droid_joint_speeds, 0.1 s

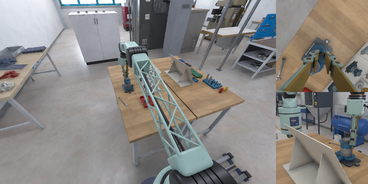R joints 2 74 32 0 74 148, 1130 -48 152, 0 0 -100, 50 -87 0, 23. Torso joints 281. Camera 59 182 858, 70 -25 -66, -34 -94 0

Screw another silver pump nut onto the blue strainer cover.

[0.00, -0.01, 0.02, 0.00, -0.01, 0.00, 0.84, 0.000]
